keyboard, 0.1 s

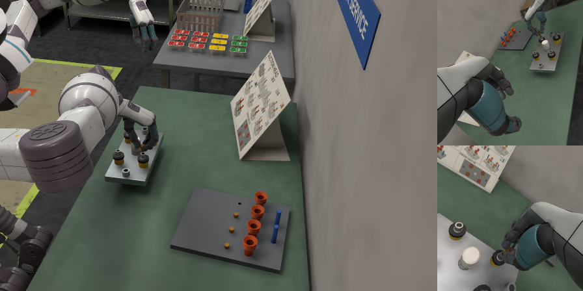R -200 821 1111, 1 100 0, 100 -1 -3, 3, tips 21 46 153, 34 68 154, 9 71 155. L -256 678 1570, 0 100 0, -62 0 78, 50, tips 21 -23 153, 30 -93 155, 6 -94 154. Base. Camera 981, 4 59 81, 100 -6 0

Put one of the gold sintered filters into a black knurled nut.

R> f3 x3 L> x1
